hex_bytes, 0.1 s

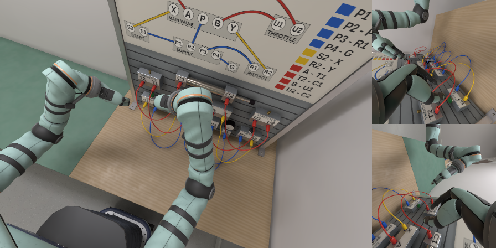R -5 464 332, 21 82 53, -95 5 30, 13, tips 13 21 105, 13 58 106, 5 37 62. L -176 535 391, 14 83 54, -95 -5 32, 13, tips 13 -21 105, 13 -58 105, 5 -36 62. Base. Camera 809, 9 86 50, 99 -11 0

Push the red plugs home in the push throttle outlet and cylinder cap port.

8947B7792800800800D5780080080080080080080080080089684D7998037FB808D5E800800800800800800800800800800800800
